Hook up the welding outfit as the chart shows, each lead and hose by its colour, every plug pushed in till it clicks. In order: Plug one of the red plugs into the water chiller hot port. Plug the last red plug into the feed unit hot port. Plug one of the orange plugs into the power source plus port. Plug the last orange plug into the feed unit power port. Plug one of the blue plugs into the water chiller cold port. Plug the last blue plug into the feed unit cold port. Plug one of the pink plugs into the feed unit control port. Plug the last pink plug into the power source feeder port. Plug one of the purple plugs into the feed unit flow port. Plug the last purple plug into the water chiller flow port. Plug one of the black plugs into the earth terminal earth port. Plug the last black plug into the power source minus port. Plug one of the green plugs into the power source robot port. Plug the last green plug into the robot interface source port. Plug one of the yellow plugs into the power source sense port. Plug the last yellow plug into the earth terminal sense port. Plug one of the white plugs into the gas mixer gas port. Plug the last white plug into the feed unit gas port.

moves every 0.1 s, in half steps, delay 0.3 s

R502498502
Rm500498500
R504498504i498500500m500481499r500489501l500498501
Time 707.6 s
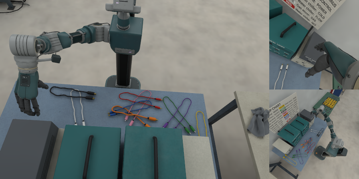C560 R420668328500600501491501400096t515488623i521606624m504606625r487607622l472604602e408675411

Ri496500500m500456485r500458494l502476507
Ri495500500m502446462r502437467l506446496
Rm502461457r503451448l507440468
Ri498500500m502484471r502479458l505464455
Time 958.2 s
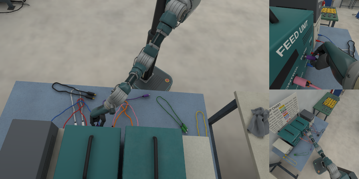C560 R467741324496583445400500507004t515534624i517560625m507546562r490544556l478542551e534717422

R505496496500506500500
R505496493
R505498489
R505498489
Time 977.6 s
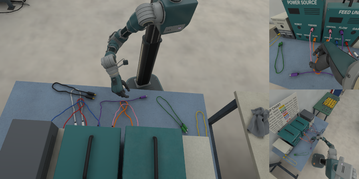C560 R509740377559580495490501401016t515525624i515568625m506544574r490540566l479539559e487735479

R528536518500468500500t499493501i499507501m500500502r500500502l500500501
R528540516500470500500
R534548516500476500500
R540554517500484500500t500498501
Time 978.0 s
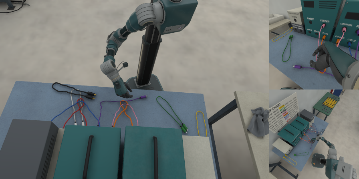C560 R515749382559580510517500402009t515530623i515564624m506543573r490540565l479539559e484734479

R542554517
R536546512500498500500
R522528508
hold
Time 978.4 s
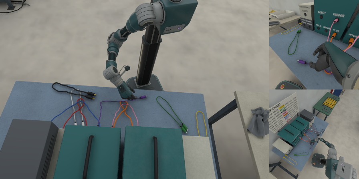C560 R521759385557580518530500405017t515525624i515570625m506543575r490540566l479539560e486734479

hold
hold
hold
R508510502
R514522506
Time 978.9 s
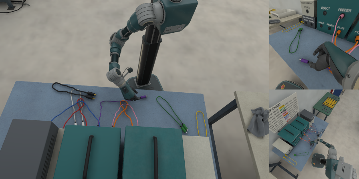C560 R525764386557580518530500405017t515525624i515570625m506543575r490540566l479539560e489736481

R522532508
R524536508
R526538508500500502500
R522534508e524510506
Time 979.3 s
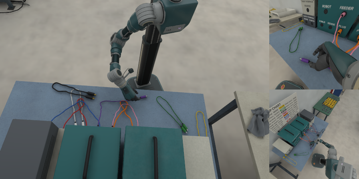C560 R527767387557580518530500405017t515525624i515570625m506543575r490540566l479539560e490736481

R520528508
R518524506
R514518504
R510512502
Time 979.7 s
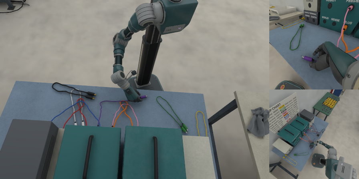C560 R531774388557580518530500405017t515525624i515570625m506543575r490540566l479539560e494738483

hold
R504506502
Ri500499500
hold
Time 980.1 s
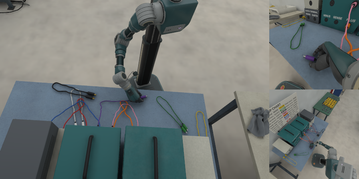C560 R534777389557580518530500405016t516525624i515570625m506543575r490540566l479539560e497739484

Rt499503500i500498500
Rt499505500i500496500
hold
Rt498505500i500495500
Rt498504500i500495500
Rt498505500i500495500
Rt498505500i500494500
Rt498506500i500494500
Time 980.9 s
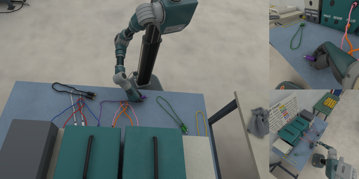C560 R534777389557580518530500405011t517529625i515567626m506543574r490540566l479539560e497739484

Rt498502499i500497499
Rt499513495i502487495m500500498r500500499l500500499
Rt501524490i504476490m500500497r500500497l501500497
Rt502533485i505470486m500500497
